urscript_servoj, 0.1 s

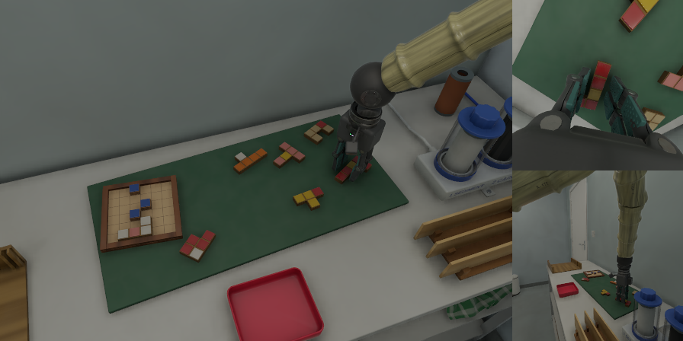R joints 129 45 13 105 -66 -41 -66, 683 -445 37, 0 1 -100, 99 11 0, 36. Torso joints 662. Camera 387 120 735, 47 -43 -77, -66 -75 1
servoj([2.2569, 0.7862, 0.2244, 1.8340, -1.1591, -0.7215, -1.1552])
rq_move(174)
set_torso([0.662])

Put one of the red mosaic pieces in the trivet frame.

servoj([2.2537, 0.7855, 0.2265, 1.8310, -1.1569, -0.7217, -1.1572])
rq_move(215)
